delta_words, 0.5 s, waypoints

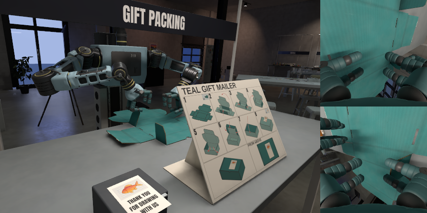R -69 261 945, 47 81 36, -64 59 -50, 39, tips 19 -28 112, 19 27 112, -19 27 111, -19 -27 111. L 55 279 960, -47 79 -38, -63 -61 -49, 39, tips 19 27 112, 19 -28 112, -19 -28 112, -19 27 112. Base. Camera 349, 1 26 97, 100 -3 0

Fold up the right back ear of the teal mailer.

R right 122 down 18 near 10 tipaway 0 open 1t500500500i500499499m500501501r500500501 L right 60 down 8 away 128 tipnear 3 cw 1 tipleft 5 close 1t500499500i500500500m500501499r500501500 B500500500
